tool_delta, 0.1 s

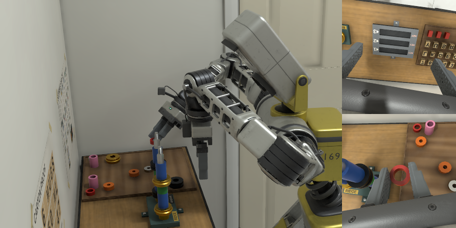R -88 744 1655, -66 69 -28, -39 0 92, 31. L 47 624 1221, 0 100 0, 1 0 -100, 110. Base. Camera 945, -2 37 93, 100 5 0

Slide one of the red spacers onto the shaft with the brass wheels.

R539497464498499503490 L500500500 B500500500
